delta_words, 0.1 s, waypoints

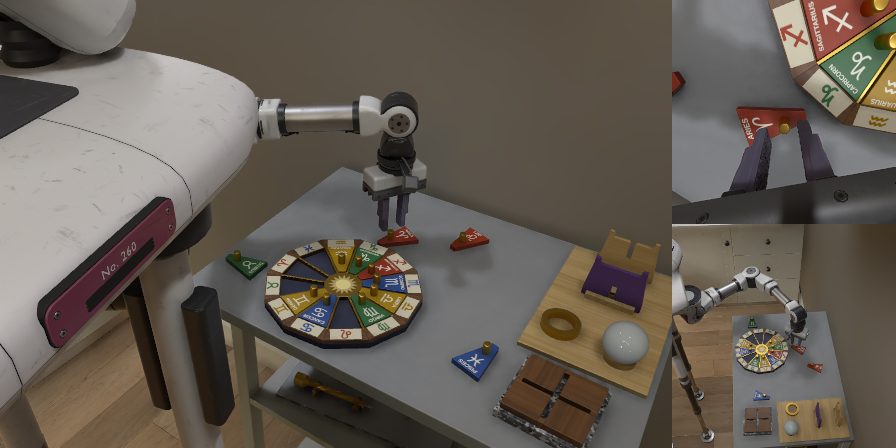R 113 680 1000, 0 100 0, -90 0 -44, 27. Base. Camera 1609, 0 57 82, 100 -1 0

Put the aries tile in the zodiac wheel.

R left 1 down 27 away 1 B499500500
